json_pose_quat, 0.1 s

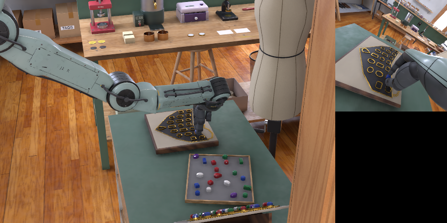R 722 142 47, -11 5 -99, 29 96 1, 3, tips 20 40 149, 22 71 150, 8 53 85, -13 49 75. Camera 53 -1232 993, 32 81 -49, 92 -39 -3
{"arm": {"position": [0.722, 0.142, 0.047], "rotation": [0.058, -0.144, -0.988, -0.015], "gripper": 0.003, "thumb": [0.020, 0.040, 0.149], "index": [0.022, 0.071, 0.150], "middle": [0.008, 0.053, 0.085], "ring": [-0.013, 0.049, 0.075]}}

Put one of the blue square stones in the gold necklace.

{"arm": {"position": [0.722, 0.142, 0.050], "gripper": 0.005, "thumb": [0.020, 0.038, 0.149], "index": [0.022, 0.073, 0.150]}}
